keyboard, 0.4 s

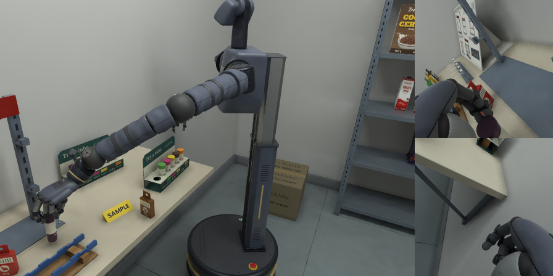R -145 659 1660, 0 100 0, -79 0 -62, 34, tips 15 13 124, 15 80 125, 7 43 75, -10 40 66, -21 39 59. L -463 596 746, -23 97 -12, 66 25 71, 27, tips 15 -23 124, 24 -65 125, 7 -65 125, -10 -40 62, -21 -39 56. Base. Camera 1502, 1 39 92, 100 -4 0

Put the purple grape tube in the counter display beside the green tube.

L> r12 x15 ring 0 -1 -3 little 0 0 -1
